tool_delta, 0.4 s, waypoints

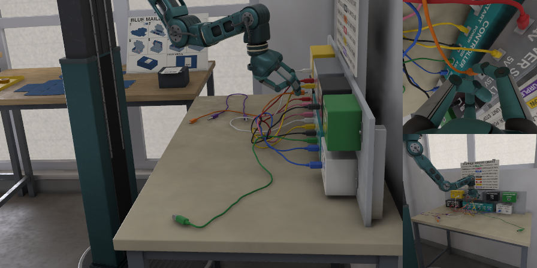R 238 393 1427, 67 73 -9, 72 -68 -11, 21, tips 0 29 104, 12 7 150, -11 6 149. Base. Camera 554, -2 33 94, 100 7 0

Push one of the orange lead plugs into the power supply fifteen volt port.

R499504507502500499485t500500500i482490488m517490488 B500500500
